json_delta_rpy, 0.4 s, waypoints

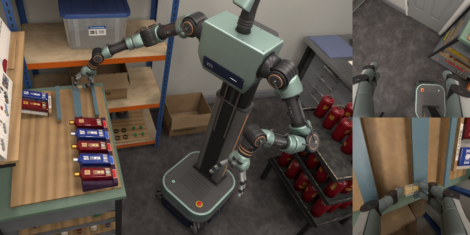R 401 -743 56, 41 -24 -88, 76 -44 47, 30, tips 0 -25 145, 12 23 146, -12 23 147. L 422 309 252, 43 0 -90, 0 -100 0, 126, tips 0 75 145, 12 -74 147, -12 -74 147. Base. Camera 1190 547 1331, -58 -41 -71, -67 73 13

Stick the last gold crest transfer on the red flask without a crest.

{"right": {"position": {"x": 6.0, "y": -2.8, "z": -4.1}, "rotation": {"roll": -0.2, "pitch": 0.0, "yaw": -0.4}, "thumb": {"thumb_x": 0.0, "thumb_y": 0.2, "thumb_z": 0.0}, "index": {"index_x": 0.0, "index_y": 0.1, "index_z": -0.1}, "middle": {"middle_x": 0.0, "middle_y": 0.1, "middle_z": -0.1}}, "left": {"position": {"x": -0.5, "y": 0.7, "z": -0.1}, "rotation": {"roll": 0.2, "pitch": 0.3, "yaw": 0.0}}, "base": {"forward": 0.2, "left": 0.8, "turn_left": 0.0}}
